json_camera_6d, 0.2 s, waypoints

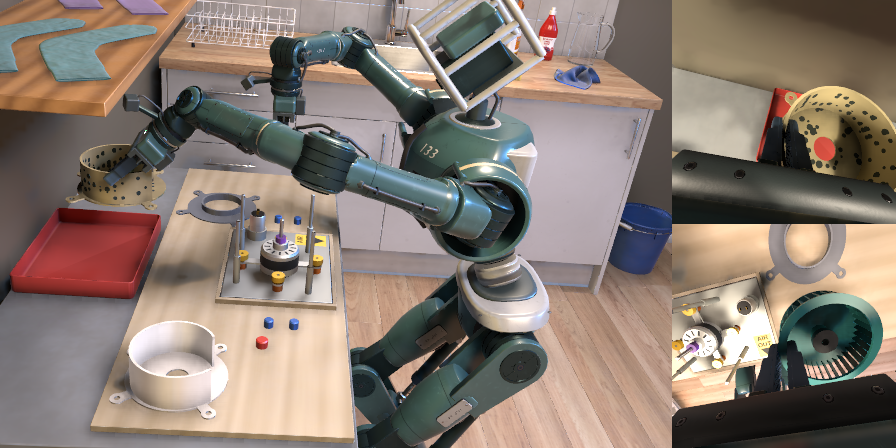R -120 -177 1600, -9 89 45, -3 -46 89, 9. L -411 -88 1311, -79 57 23, -6 -45 89, 7. Base. Camera 800, 9 -89 -45
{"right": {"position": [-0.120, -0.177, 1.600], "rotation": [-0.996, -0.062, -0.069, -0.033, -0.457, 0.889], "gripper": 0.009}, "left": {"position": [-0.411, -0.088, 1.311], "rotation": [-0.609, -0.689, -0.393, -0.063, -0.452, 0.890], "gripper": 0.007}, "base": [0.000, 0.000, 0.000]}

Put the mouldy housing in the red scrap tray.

{"right": {"position": [-0.120, -0.177, 1.600], "rotation": [-0.995, -0.066, -0.072, -0.033, -0.460, 0.888], "gripper": 0.000}, "left": {"position": [-0.473, -0.028, 1.341], "rotation": [-0.601, -0.691, -0.403, -0.069, -0.457, 0.887], "gripper": 0.000}, "base": [0.000, 0.000, 0.001]}
